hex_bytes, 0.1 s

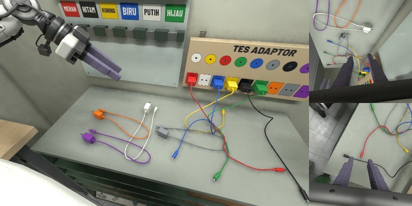R 447 329 121, -14 95 27, -15 -29 95, 40. L -131 239 409, 67 73 12, -15 -2 99, 40. Base. Head 24 43. Camera 500, 0 68 73, 100 0 0

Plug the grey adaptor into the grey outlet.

800800800800800800B09800800800800800800AF28008008C2800800
